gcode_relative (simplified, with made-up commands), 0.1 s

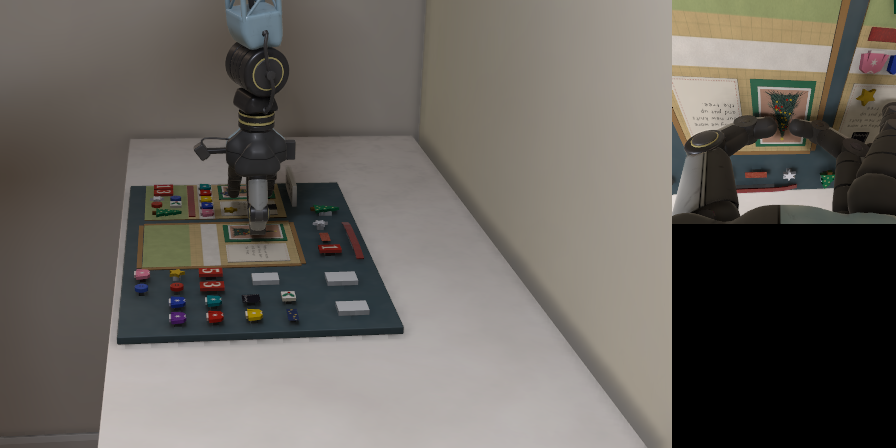R 611 227 878, 1 6 -100, 13 99 6, 14, tips 0 -21 158, 30 124 157, 0 16 160, -30 125 157. Camera 249 -1532 1542, 26 90 -34, 96 -27 3

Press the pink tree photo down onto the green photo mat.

G91 G1 X0.2 Y0.0 Z-1.3 A0.6 B-0.1 C0.1 S14.1
M100 (thumb) 0.0 1.9 -0.2
M100 (index) 0.0 1.7 -1.8
M100 (middle) 0.0 1.6 0.7
M100 (ring) 0.0 1.1 -0.7
